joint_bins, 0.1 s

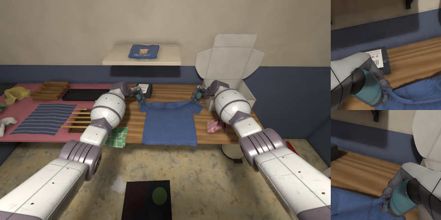R joints 69 15 -26 37 51 -45 2, 993 -202 824, 4 39 -92, 100 -1 4, 0, tips 22 47 154, 30 65 155, 6 60 154. L joints 64 10 -17 45 37 -49 7, 982 155 824, 6 -38 -92, -100 -3 -5, 0, tips 18 -46 154, 31 -61 154, 6 -63 153. Torso joints 525. Base. Head 0 43. Camera 164 0 1505, 73 0 -68, 0 -100 0

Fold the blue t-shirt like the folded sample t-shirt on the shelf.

128 128 128 128 128 128 128 13 127 117 130 128 140 130 128 134 127 128 128 128 128 128 128 128 0 128 128 128 128 128 128 128 128 128 128 128 128 128 128 128
